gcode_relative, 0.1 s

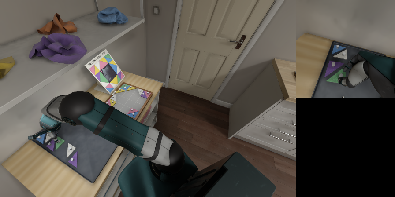R 554 439 56, -27 25 -93, 96 14 -24, 11, tips 15 29 124, 15 65 125, 7 43 74. Base. Camera 4 130 769, 54 -37 -76, -56 -83 0

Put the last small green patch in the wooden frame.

G91 G1 X0.0 Y-0.2 Z-0.7 A0.0 B0.0 C0.0 S11.0
